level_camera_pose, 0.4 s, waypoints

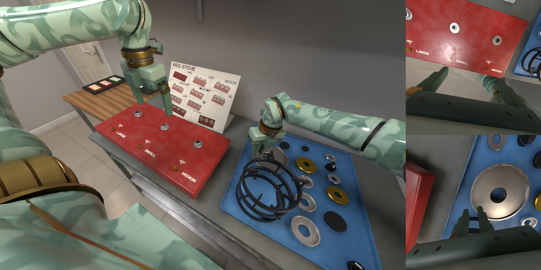R 222 437 337, 0 100 0, 99 0 13, 20. L -150 231 354, 0 100 0, 86 0 -52, 110. Base. Head 31 45. Camera 526, 0 71 70, 100 0 0
R555609334500600500599500513020 L463558339500600500586500448110 B500500500 E500500

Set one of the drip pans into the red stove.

R554621336500600500599500513020
